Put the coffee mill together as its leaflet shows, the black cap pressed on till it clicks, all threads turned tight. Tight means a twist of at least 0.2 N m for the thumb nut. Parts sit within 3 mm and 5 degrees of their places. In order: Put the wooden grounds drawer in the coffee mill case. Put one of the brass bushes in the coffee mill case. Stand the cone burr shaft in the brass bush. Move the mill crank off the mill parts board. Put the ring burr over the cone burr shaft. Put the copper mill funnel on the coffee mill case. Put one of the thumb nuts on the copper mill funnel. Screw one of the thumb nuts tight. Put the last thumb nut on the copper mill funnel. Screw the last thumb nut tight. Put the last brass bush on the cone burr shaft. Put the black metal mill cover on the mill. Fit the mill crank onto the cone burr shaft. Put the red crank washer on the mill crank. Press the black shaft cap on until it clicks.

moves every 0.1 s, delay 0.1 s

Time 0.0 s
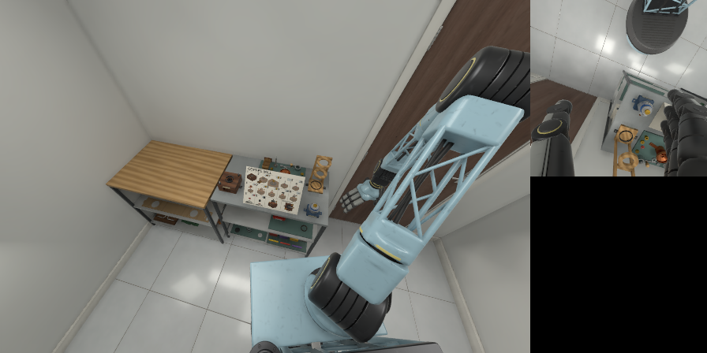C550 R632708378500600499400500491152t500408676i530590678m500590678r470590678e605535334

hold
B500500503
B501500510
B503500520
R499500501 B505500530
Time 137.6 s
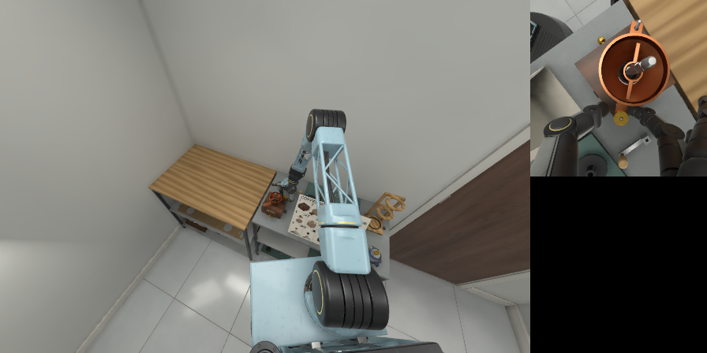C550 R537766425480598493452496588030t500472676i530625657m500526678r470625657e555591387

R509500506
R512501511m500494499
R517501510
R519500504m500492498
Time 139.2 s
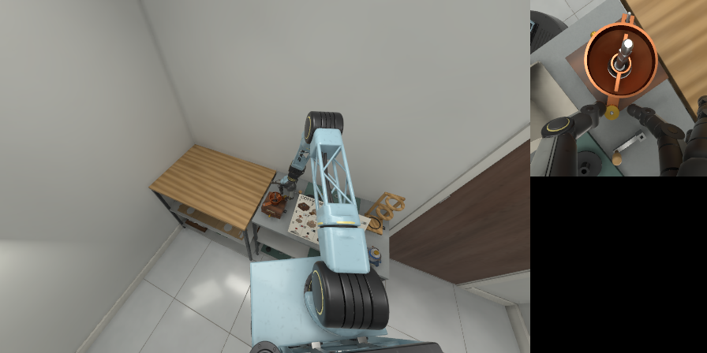C550 R535766432480598493452496588035t500467677i530625657m500525678r470625657e553593388

R505499486t500509498
R512499480t500507498
R512500480t500501500
R509501493t500498500
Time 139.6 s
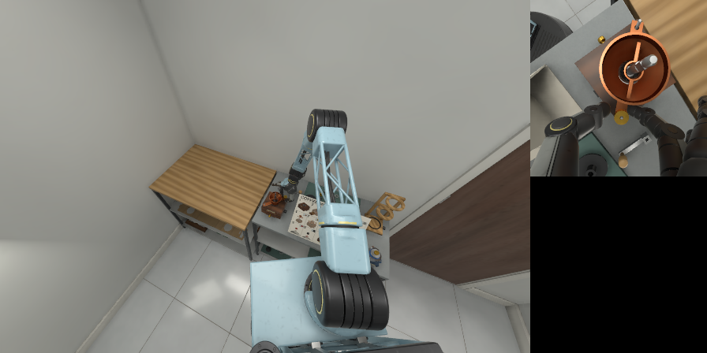C550 R537766426480598494452496588027t500475675i530625657m500525678r470625657e555591387

R509501506t500497501e500503501
R512501511
R517501509m500494499
R520501503m500493499
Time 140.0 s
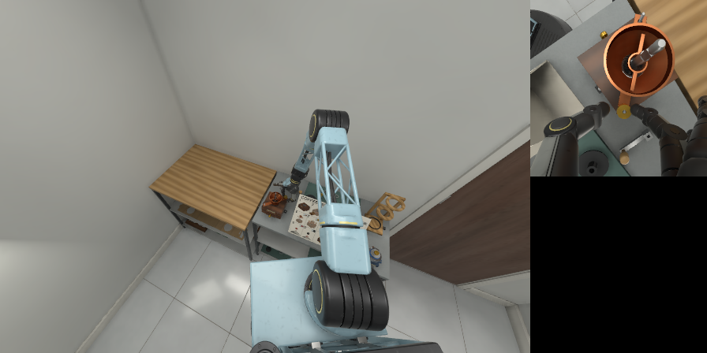C550 R541766427480598494451496587034t500473676i530625657m500531679r470625657e558591387

R517500500m500491498
R504500506m500490498
R493501516m500491498
R488501521m500499500
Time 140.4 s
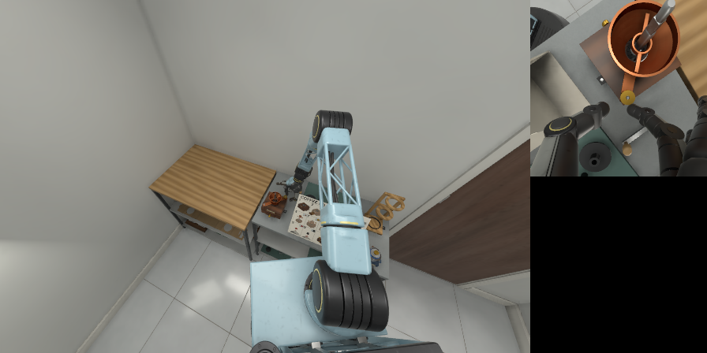C550 R544766430480598494452496588027t500472676i530625657m500523677r470625657e560592387

R488500519m500503501
R491499506
R492500493
R488500489
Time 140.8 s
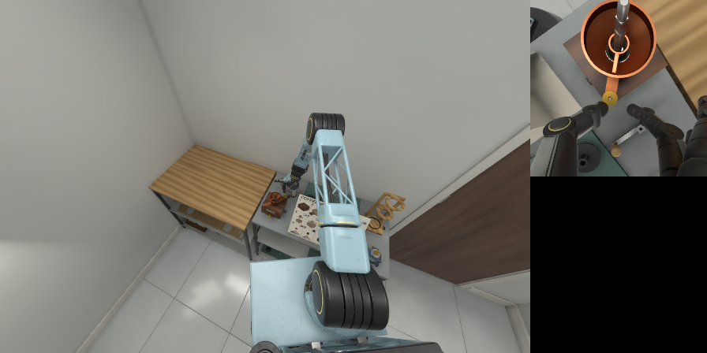C550 R541766435480598493452496588030t500471676i530625657m500524678r470625657e555595388

R484500490t500503499m500501500
R481500496
R482500500t500506499
R493500494t500508499
